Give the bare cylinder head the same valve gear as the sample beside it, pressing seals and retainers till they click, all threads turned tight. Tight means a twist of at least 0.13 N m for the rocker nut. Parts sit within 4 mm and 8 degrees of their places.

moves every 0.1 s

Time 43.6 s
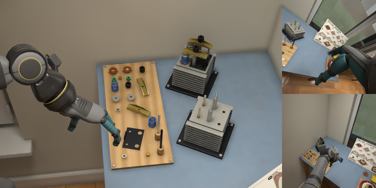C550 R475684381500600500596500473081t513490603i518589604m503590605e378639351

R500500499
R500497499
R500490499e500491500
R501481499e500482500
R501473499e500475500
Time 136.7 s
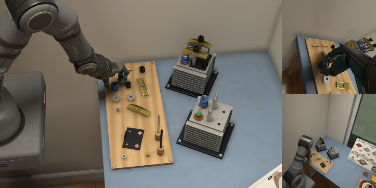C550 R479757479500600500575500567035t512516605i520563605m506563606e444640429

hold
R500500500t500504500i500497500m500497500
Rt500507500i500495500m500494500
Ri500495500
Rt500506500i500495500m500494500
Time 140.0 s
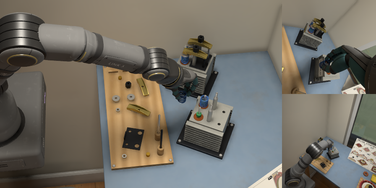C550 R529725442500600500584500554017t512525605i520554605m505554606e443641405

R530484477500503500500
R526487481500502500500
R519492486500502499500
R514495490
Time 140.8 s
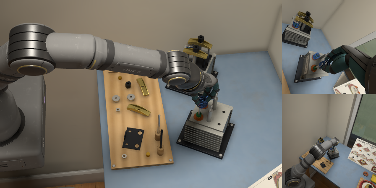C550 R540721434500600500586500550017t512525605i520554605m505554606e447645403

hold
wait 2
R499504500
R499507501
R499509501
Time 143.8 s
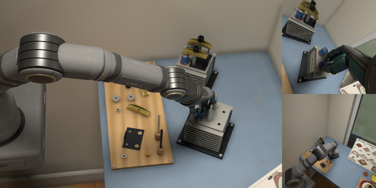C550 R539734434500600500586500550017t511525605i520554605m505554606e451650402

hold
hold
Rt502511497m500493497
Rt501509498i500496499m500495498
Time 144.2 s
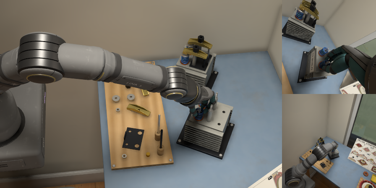C550 R539734434500600500586500550017t511525605i520554605m505554606e451650402

Rt500503500i500499500m500498500
Rt499500500i500501500m500501500
Rt499499500i500502500m500502500
Rt500498500i500502500m500502500
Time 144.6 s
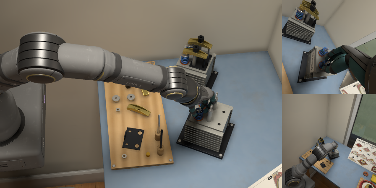C550 R539734434500600500586500550021t511523605i520556605m505556606e451650402

Ri500503500m500503500
Rt500496500i500504500m500504500
Ri500502500
Rt501497499
Rm500500499
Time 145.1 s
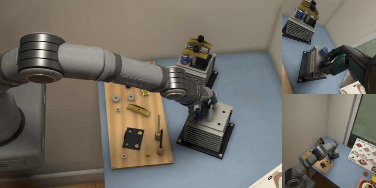C550 R539734434500600500586500550027t511520605i520559605m505560606e451650402

hold
Rt501500500
hold
Rm501500500
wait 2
R500494499t500496500i500505500m500505500
R500487499
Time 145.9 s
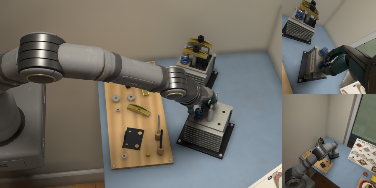C550 R539734434500600500586500550028t512519604i520559605m506560605e451650402

R500477500m500504500
R499471501500499500500
R491474505500497500500
R480483510500495500500
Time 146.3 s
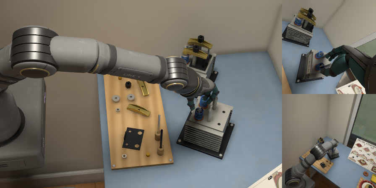C550 R538725435500600500586499551036t512516604i520564605m506564605e448646402

R467500518500493500500
R459514523500491500500
R454523526500490501500
R453526527500489501500
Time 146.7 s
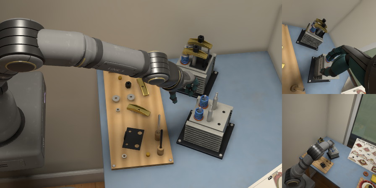C550 R525728442501600500580499560036t512516604i520564605m506564605e442641402

R452526527500489501500
R452527526500489500500
R452526526500489500500
R453526526500490501500
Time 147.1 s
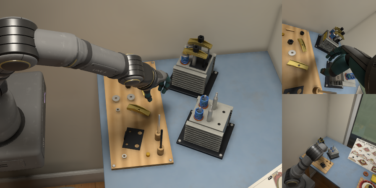C550 R508737452501600500571500570036t512516604i520564605m506564605e440640401

R454525526500490501500
R456525525500490501500
R459523522500491500500
R464520520501492500500
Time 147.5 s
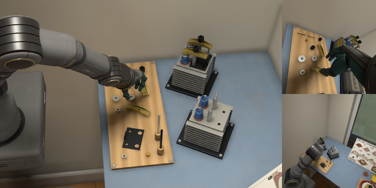C550 R492746461500600500562500578036t512516604i520564605m506564605e441640403

R470517517501493500500
R475513514500494501500
R481510510500495501500
R487507507
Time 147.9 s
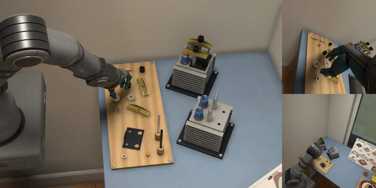C550 R482752467500600500556500583036t512516604i520564605m506564605e444642405

R493504504
R497502502500499500500
R499501501
hold
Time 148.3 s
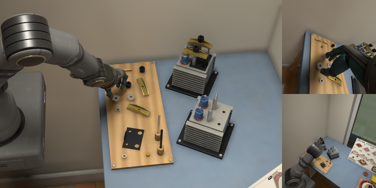C550 R480753468500600500555500584036t512516604i520564605m506564605e445642406

hold
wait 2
R500505499
R499512500
R499517500
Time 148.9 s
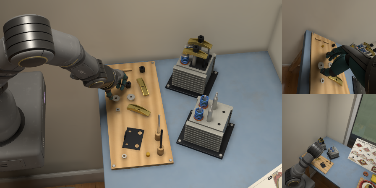C550 R480755468500600500555500584036t512516604i520564605m506564605e446643406

R499517500
R500514499
R500511499
R500507500
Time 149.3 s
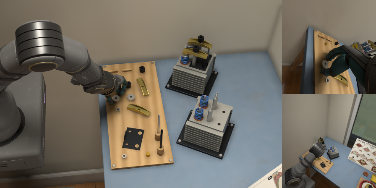C550 R480760468500600500555500584036t512516604i520564605m506564605e450647407

hold
hold
hold
Rt500504500i500497500m500498500
Rt500506500i500495500m500495500
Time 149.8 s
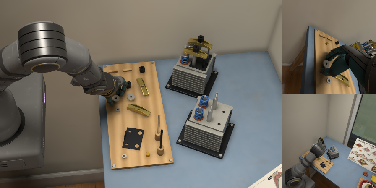C550 R480761468500600500555500584033t512517604i520562605m506563605e451648407

hold
Rt500504500i500495500m500495500
Rt500504500i500495500m500495500
Rt500504500i500495500m500495500
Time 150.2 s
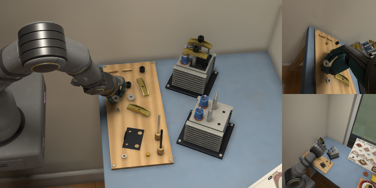C550 R480761468500600500555500584022t512522604i520556605m506557605e451648407

Rt500504500i500495500m500495500
Rt500499500i500495500m500501500
Rt500503499i499499499m500499499
Rt501508498i499498499m500497499
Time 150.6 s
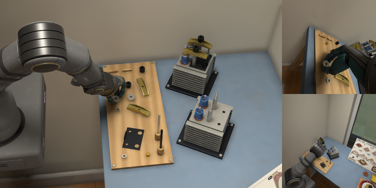C550 R480761468500600500555500584021t512522605i520554605m506556605e451648407

Rt501511497i499498498m499495498
Rt501508498i500497499m499496499
hold
Rm500496499
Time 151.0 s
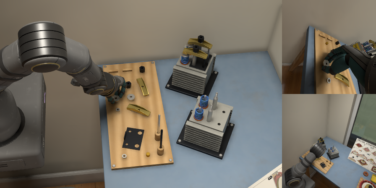C550 R480761468500600500555500584019t513524604i520555605m505556605e451648407

Ri499496500
hold
Rt501507498i499496499
hold
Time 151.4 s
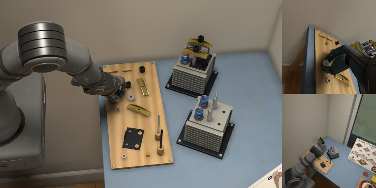C550 R480761468500600500555500584019t513524604i520554606m505556605e451648407

R500499499t500508498i499495498
R501495499
R502490499m500495498
R507486497500502500500t501509498
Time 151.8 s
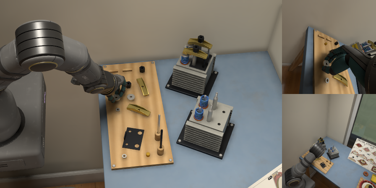C550 R480759468500600500555500584019t512524604i520554605m505555605e450647407

R514484495500503500500
R522482492500505500500
R529482490500506500500t501510498
R535480487500507500500
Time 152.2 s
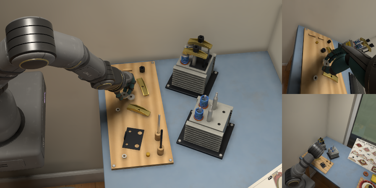C550 R488753465500600500560500580018t512524604i520554605m505555605e446644405

R540478485500508500500
R545475483500509500500
R549473483500510500500
R551472482500510500500
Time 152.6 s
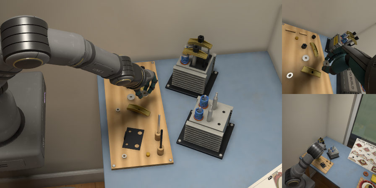C550 R504744460500600500569500573018t512524604i520554605m505555605e444642404

R551472482500510499500
R551472482500510499500
R551472482500511499500e505501511
R550472482500511500500e508503512
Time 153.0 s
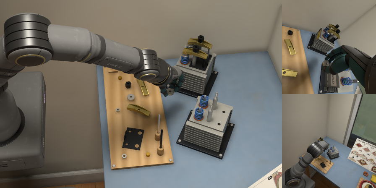C550 R522734453500600500577500563018t512524604i520554605m505555605e445642406

R548473483500510500500e509505512
R543475484500509500500
R538479485500508499500
R532483488500507499500
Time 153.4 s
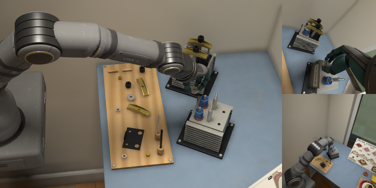C550 R536726448500600500583500555018t512524604i520554605m505555605e449645410

R527488490500505499500
R519496493500504500500
R511502496
R505505498
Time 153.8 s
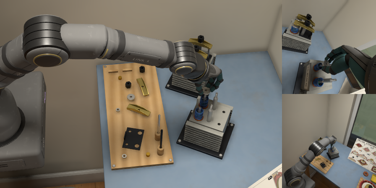C550 R544724445500600500586500551018t512524604i520554605m505555605e452648411

R502503499
hold
hold
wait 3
R499504500
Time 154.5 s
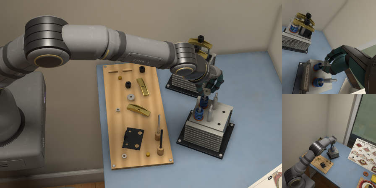C550 R544725445500600500586500551018t512524604i520554605m505555605e453648411

R499508501
R499509501
R499507500
R500507500
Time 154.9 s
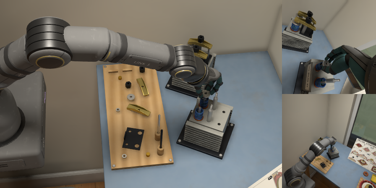C550 R544728445500600500586500551018t512524604i520554605m505555605e453649411

R500508500
R500509500
R500507500
R500505500
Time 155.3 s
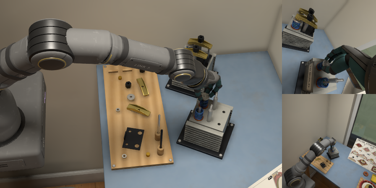C550 R544731445500600500586500551018t512524604i520554605m505555605e454650411

hold
hold
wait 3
R499500500
hold
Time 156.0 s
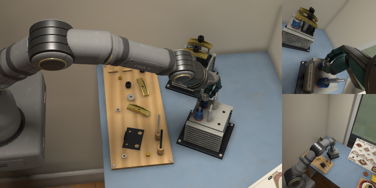C550 R544731445500600500586500551018t512524604i520554605m505555605e455651411

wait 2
Rt501505499i500498500m500497500
Rt501500500i500499500m500499500
Rt500499500i500501500m500501500
Rt500498500i500502500m500502500
Rt500498500i500503500
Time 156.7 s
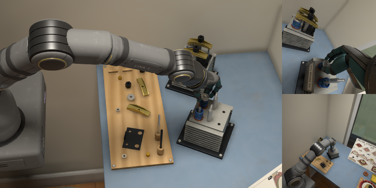C550 R544732446500600500586500551022t512522605i520555605m505557605e454650411

Ri500502500m500502500
hold
hold
R500498500t501499500i500501500m500499500
R500496500m500499500
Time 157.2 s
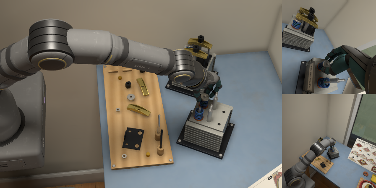C550 R544731446500600500586500551025t512521604i520557605m505558605e454650411

R500493499
R500492498
R500492497m500501500
hold
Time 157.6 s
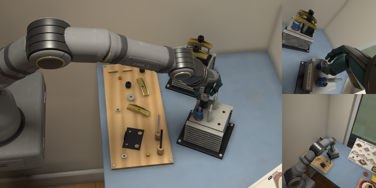C550 R543729445500600500586500551025t512520604i520558605m505558605e454649411

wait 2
Rt500503500i500498500m500497500
Rt500505500i500495500m500491500
Rt500505500m500495500
Rt500505500i500495500m500494500
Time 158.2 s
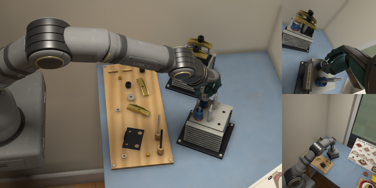C550 R544729445500600500586500551017t512524605i520554605m505553606e453649411

Rt500504500i500495500m500496500
Rt500504500i500495500
Rt500501500i500499500m500499500
Rt501506498i499498499m500497498
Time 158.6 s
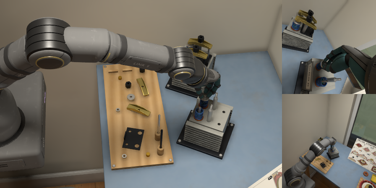C550 R544729445500600500586500551008t513529604i520549605m505549605e453649411

Rt500501500i500499500m500499500
R500502500t500504499i500497499m500497499
R500505500t500503500
R500507500t500500501i500500501m500501500
R500509499t500501500i500500501m500499500
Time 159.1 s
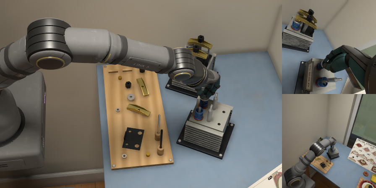C550 R544729445500600500586500551002t513532604i520547605m505547604e454650411

R500512499t500498501i500502501m500502501
R500515499
R500515499m501503501
Rt500497501i500503501
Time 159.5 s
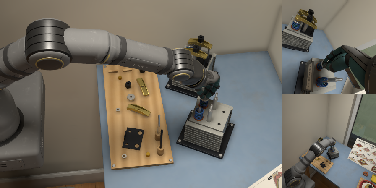C550 R543730445501600500586499551002t513532604i520547605m505547605e454650411

R500510500
R500504500t499496501i500503501
R500500499m500503502
R500497499t500496501i501504501
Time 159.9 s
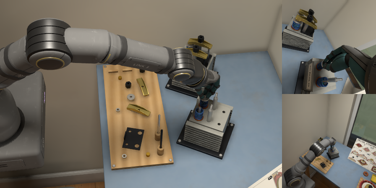C550 R543730445500600500586500551006t512530605i519547605m506548605e454650411

Rt501500500
Ri501501500
Ri500498499m500499499
Rt500501500
Rm500498499
R500499500t500498500i500502500m500502500
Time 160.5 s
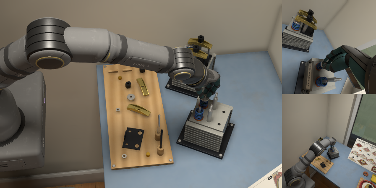C550 R543729445500600500586500551006t513530605i520549605m506549605e453649411

R500497500t500495500i500506501m500505500
R500495500
R500494499i500504500
R500493499
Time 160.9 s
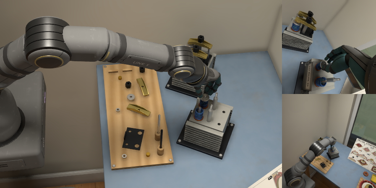C550 R543728445500600500586500551016t513525605i520554606m506554605e453649411

R500492499
R500492500
hold
R500497500
